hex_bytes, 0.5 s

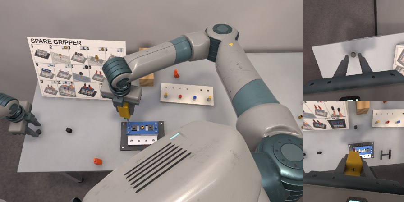R -92 830 374, 0 100 0, 97 0 -24, 42. L -508 1017 358, 0 100 0, -2 0 100, 39. Base. Camera 1053, 1 90 44, 100 -1 0

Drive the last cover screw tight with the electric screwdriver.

8057FB7FF7FC7F9804C088007FE7FF800800800B11800800800
